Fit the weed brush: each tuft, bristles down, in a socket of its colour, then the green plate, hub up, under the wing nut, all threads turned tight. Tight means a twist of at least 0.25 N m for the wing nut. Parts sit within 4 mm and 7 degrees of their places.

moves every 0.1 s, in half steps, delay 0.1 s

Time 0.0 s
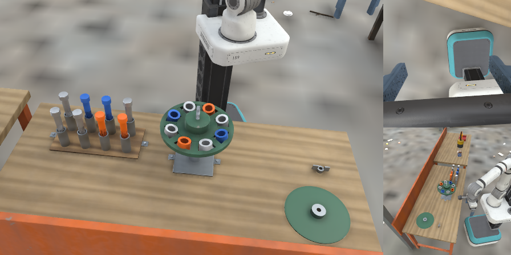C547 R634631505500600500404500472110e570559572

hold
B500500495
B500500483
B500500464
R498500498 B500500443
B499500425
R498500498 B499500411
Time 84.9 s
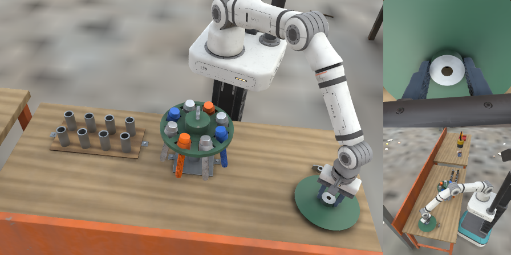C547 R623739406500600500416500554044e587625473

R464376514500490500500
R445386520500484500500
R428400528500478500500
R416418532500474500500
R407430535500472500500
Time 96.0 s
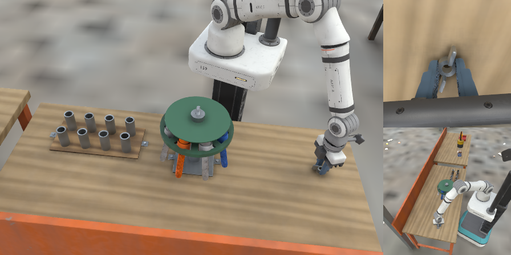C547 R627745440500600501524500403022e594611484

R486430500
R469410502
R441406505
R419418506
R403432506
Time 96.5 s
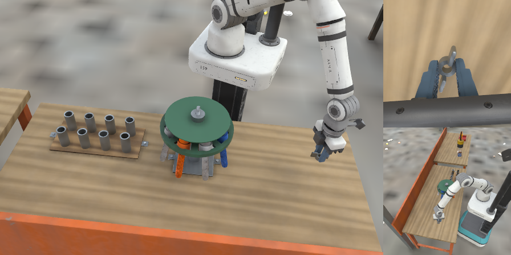C547 R617724440501600500524500403022e584594491

R399440506500500502500
R394442507
R394442507
R395444505
R397444506
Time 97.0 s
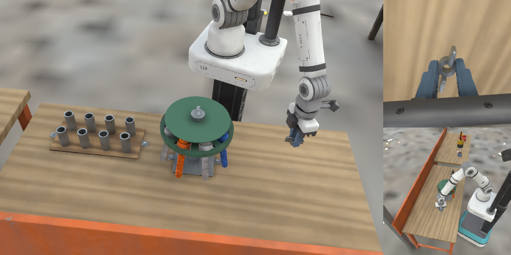C547 R590709442500600500524500403022e567579498

R397444506
R396442508
R394442507
R397442506
R397444506
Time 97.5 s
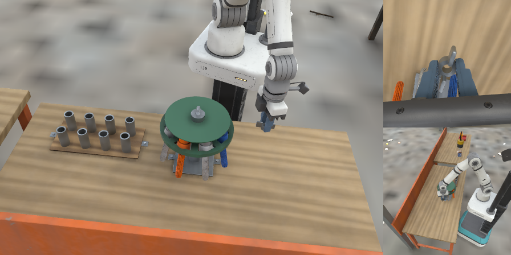C547 R566696443500600500524500403022e554571506

R397444506
R397444506
R395442505
R395442505
R397442506
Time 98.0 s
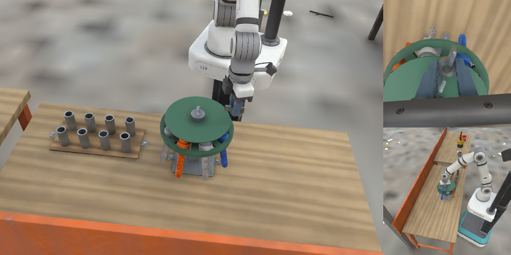C547 R540682445500600500524500403022e542565517

R399446504
R405454505
R425480503
R449510502
R474532499
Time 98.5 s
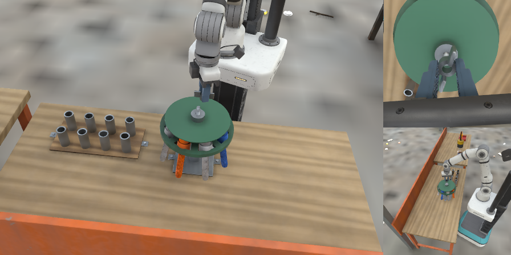C547 R517672447500600500524500403022e535563524

R490534499
R500522502
hold
hold
R500500500
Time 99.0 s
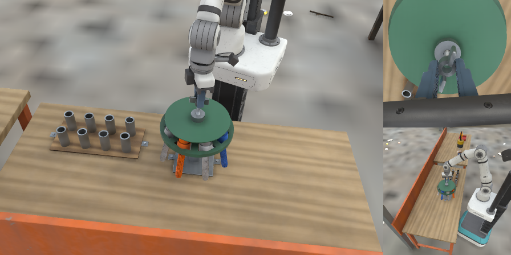C547 R515678447500600500524500403022e533564520

hold
R500502500
R500506500
R500510500
R500512500
R500512500
R500512500
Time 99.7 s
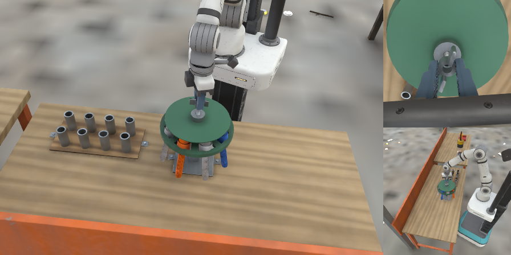C547 R515680447500600500524500403022e533565519

R500512500
R500510500
R500510500
R500510500
R500512500
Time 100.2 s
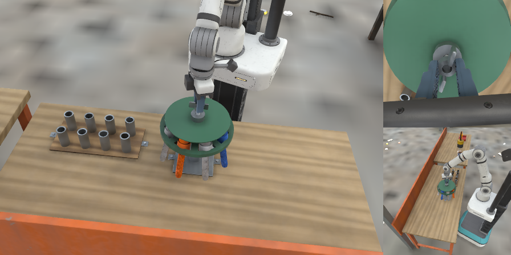C547 R515683446500600500524500403022e533566517

R500512500
R500512502
R500508502
hold
R500502500
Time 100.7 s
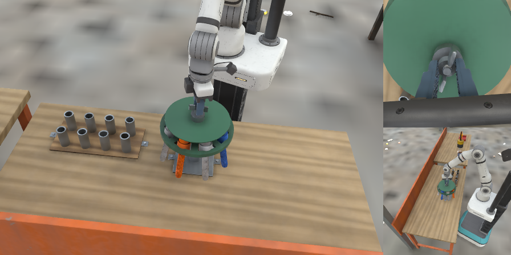C547 R515686447500600500524500403022e532566516

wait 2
R500502500500548500500
R500502500500594500500
R500502500500618500500
R500502500500620500500
R500502500500622500500
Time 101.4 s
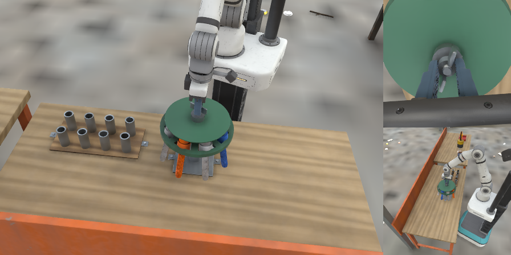C547 R515686447500600500474500403022e532566516

R500502500500622500500
R500502500500620500500
R500502500500620502500
R500502500500622502500
R500502500500622500500
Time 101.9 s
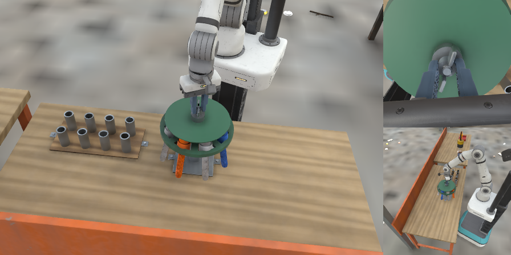C547 R515686447500600500404500473022e532566516

R500502500500622500500
R500502500500622500500
R500500500500622500500
R500500500500620500500
R500500500500620500500
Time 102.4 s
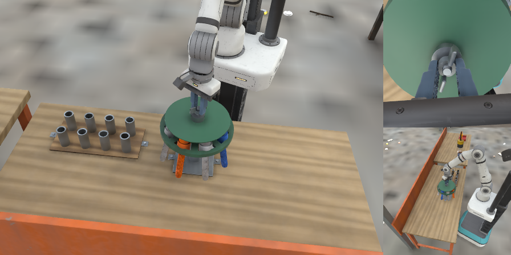C547 R515686447500600500429500571022e532566516

R500500500500620500500
R500500500500620500500
R500500500502620500500
R500500500502620500500
R500500500502620500500
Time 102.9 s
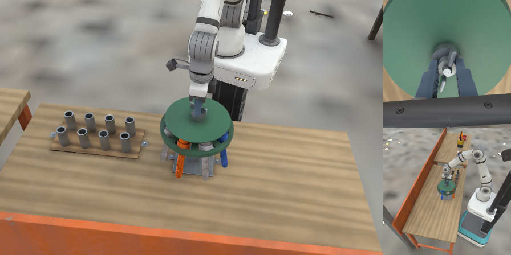C547 R515686447500600500536500593022e532566516

R500500500500620500500
R500500500502620500500
R500500500502620500500
R500500500500612502500
R500500500500574502500
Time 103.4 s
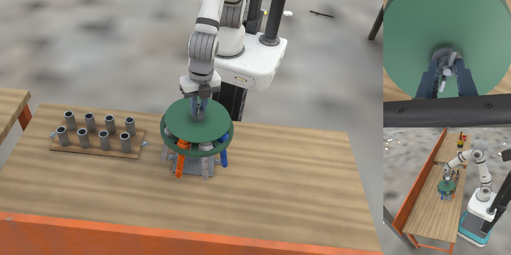C547 R515686447500600500596499526022e532566515

R500500500500532500540
R500500500500506500540
R500500500500500500540
R500500500500500500540
R500500500500500500537
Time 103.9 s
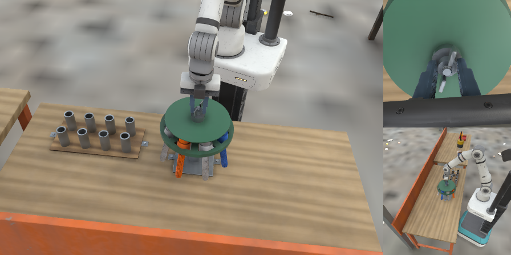C547 R515686446500600500600500493035e532566515

hold
hold
hold
hold
hold
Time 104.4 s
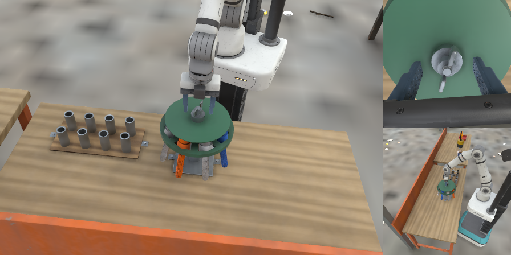C547 R515686446500600500600500493067e532566515

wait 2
R500500500500456500500
R500500500500410500500
R500500500500386500500
R500500502500386500500
R500500502500386500500
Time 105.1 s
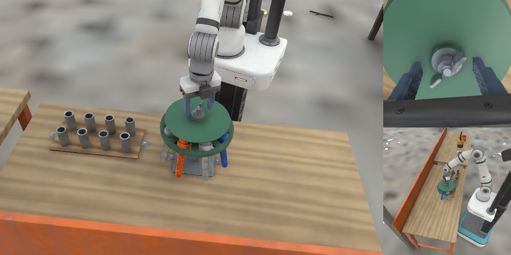C547 R515686446500600500581500559067e532566515

R500500500500384500500
R500500500500384500500
R500500500500384498500
R500498500500384498500
R500498500500384500500
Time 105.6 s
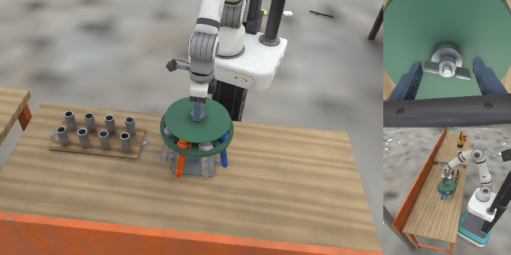C547 R515686447500600500493500600067e532566515

R500500500500386500500
R502500500500386500500
R500500500500384500500
R500500500500384500500
R500500502500384500500
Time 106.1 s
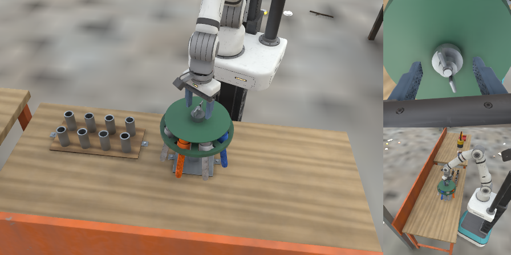C547 R515686446500600500417500556067e532566515

R500500500500386500500
R500500500500386500500
R500500500500384500500
R500500500502384500500
R500498500500384500500
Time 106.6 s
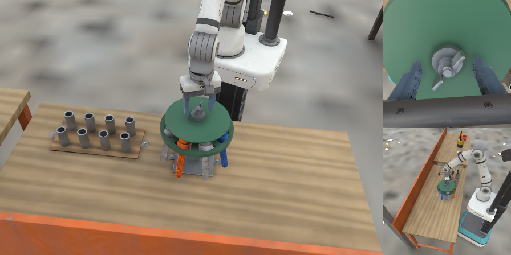C547 R515686446500600500408500460067e532566515

R500498500500384500500
R500500502500386500500
R500500502500386500500
R500500500500384500500
R500498500500384500500
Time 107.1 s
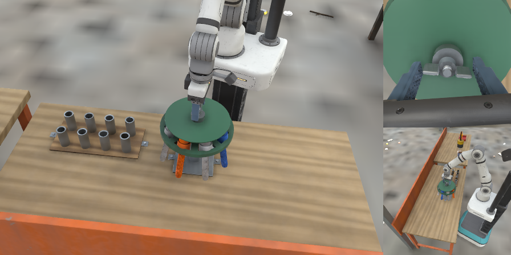C547 R515686447500600500484500401067e532566515

R500500500500392500460
R500500500500426500460
R500500500500464500460
R500500500500490500460
R500500500500498500467
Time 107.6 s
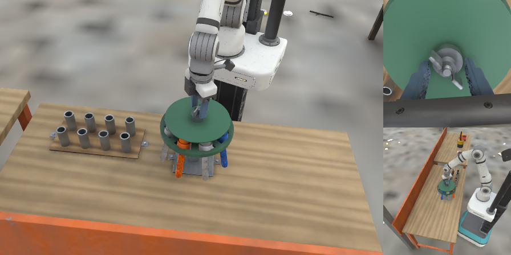C547 R515686447500600500547500412041e532566515

hold
hold
hold
hold
hold
R500498500500546500500
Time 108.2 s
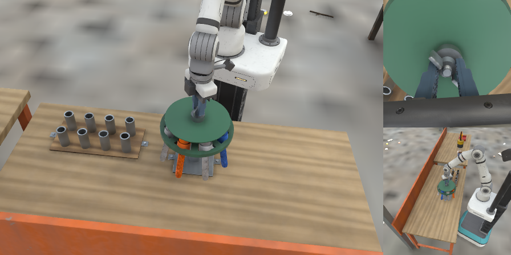C547 R515686447500600500548500412023e532566515

R500498500500592500500
R500498500500616500500
R500498500500616500500
R500498500500616500500
R500498500500616500500
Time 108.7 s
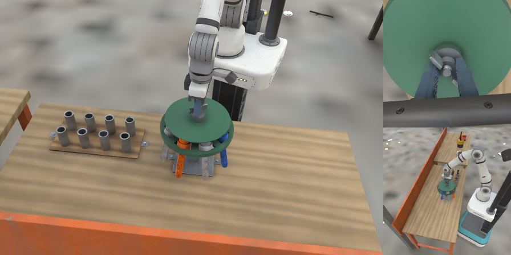C547 R515686447500600500470500405023e532566515

R500498500500616500500
R500498500500616500500
R500498500500616500500
R500498500500616500500
R500498500500616500500
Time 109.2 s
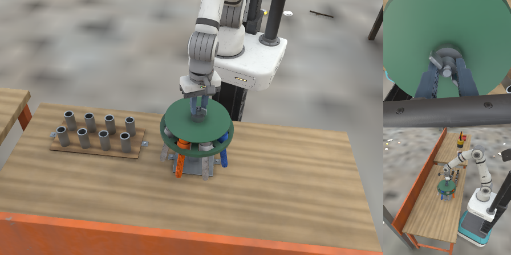C547 R515686447500600500401500485023e532566515

R500498500500616500500
R500498500500616500500
R500498500502616500500
R500498500502616500500
R500498500500616502500
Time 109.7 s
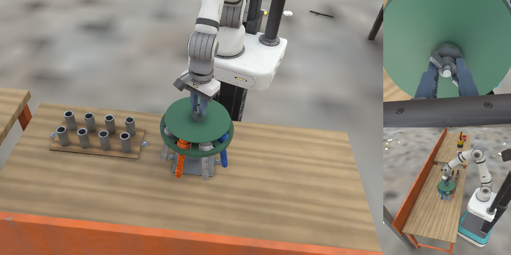C547 R515686447501600500427500569023e532566515

R500498500500616502500
R500498500500616500500
R500498500500618500500
R500498500500618500500
R500496500500616500500
